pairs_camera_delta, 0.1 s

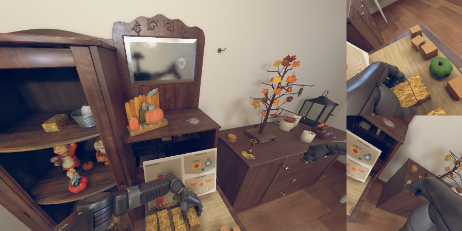R 417 161 306, 0 90 44, -7 -44 89, 96, tips 15 -12 123, 21 106 124, 4 106 125, -13 107 122, -28 104 102. L 94 510 592, -5 98 18, -97 0 -26, 47, tips 16 -17 124, 21 -78 125, 4 -79 125, -12 -78 122, -28 -77 109. Base. Camera 768, 0 -90 -45

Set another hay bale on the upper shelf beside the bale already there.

R: position x=+0 y=+0 z=+0 | L: position x=+0 y=+0 z=+0 grip=-16 thumb thumb_x=+0 thumb_y=-14 thumb_z=-2 index index_x=-1 index_y=+9 index_z=-1 middle middle_x=+0 middle_y=+5 middle_z=+0 ring ring_x=+0 ring_y=+2 ring_z=+0 little little_x=+0 little_y=+2 little_z=+0 | base forward=+0 left=+0 turn_left=+0.0
